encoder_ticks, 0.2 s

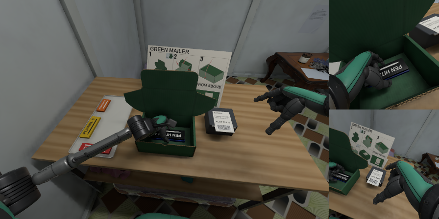R joints -2 56 18 134 66 -70 38, 432 -246 246, 8 42 -90, 100 0 9, 72, tips 15 -12 123, 16 106 124, 6 43 74, -10 40 66, -21 39 60. L joints 29 37 -51 111 19 -59 66, 469 43 32, 0 -36 -93, -100 -1 0, 36, tips 15 -12 125, 15 -82 125, 7 -43 74, -10 -40 65, -21 -39 59. Torso joints 263. Base. Head 7 41. Camera 129 10 556, 68 9 -73, 12 -99 -1
2021,2682,2253,3572,2796,1250,2480,72,15,-12,123,16,106,124,6,43,74,-10,40,66,-21,39,60,2377,2469,1462,3315,2263,1376,2804,36,15,-12,125,15,-82,125,7,-43,74,-10,-40,65,-21,-39,59,263,0,0,2048,2128,2514

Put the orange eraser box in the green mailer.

2021,2682,2253,3572,2796,1250,2480,71,15,-12,123,16,106,124,6,43,74,-10,40,66,-21,39,60,2387,2473,1470,3335,2277,1352,2802,36,16,-12,125,15,-82,125,7,-43,74,-10,-41,66,-21,-40,59,263,0,0,2048,2128,2514
